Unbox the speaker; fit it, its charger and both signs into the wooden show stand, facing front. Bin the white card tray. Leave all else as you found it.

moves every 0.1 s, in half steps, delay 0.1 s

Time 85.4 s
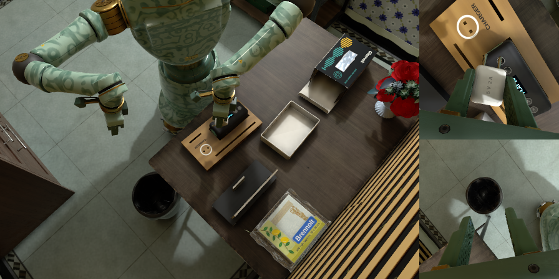C568 R406730357470595490466499594040e356687388 L494744365495599484517517597035e547668419

L484502484489520469500
L484502484488520468500
L484502484488520468500
L483500483489520469500
L483500483489522469500
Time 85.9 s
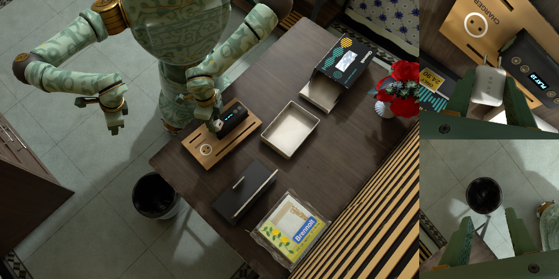C568 R406730357470595490466499594040e356687388 L489745361519594473540518590035e530665416

L484502484489522469500
L482502485489520469500
L481504484489520469500
L481506484489520469500
L483508483489520469500e455530487
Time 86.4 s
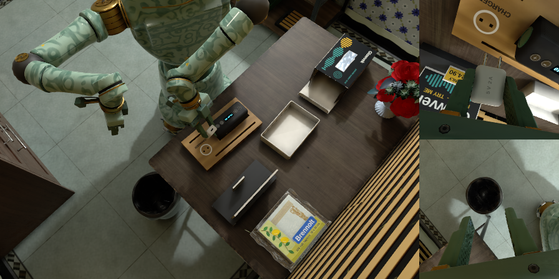C568 R406730357470595490466499594040e356687388 L484746356538582458561511578035e515667414

L483514483488520468500e472548480
L483524483489520469500e479562477
L486552488492516479500e491582473
L490576495496508489500e501596474
L496556498497504495500e502566485
